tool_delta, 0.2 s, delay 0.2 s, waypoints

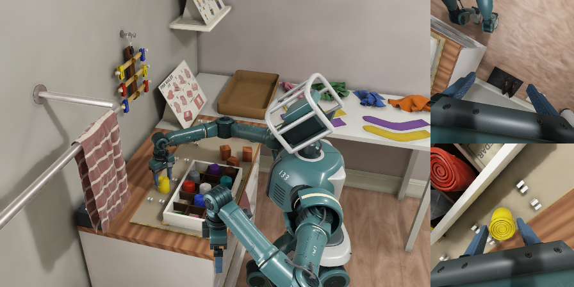R -231 1136 1461, 0 100 0, -72 0 -70, 62. L 12 919 836, 1 100 1, 2 1 -100, 110. Base. Camera 1210, 0 54 84, 100 0 0

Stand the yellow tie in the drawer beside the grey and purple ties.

R500501503500500500500 L500500500499499500500 B500500500
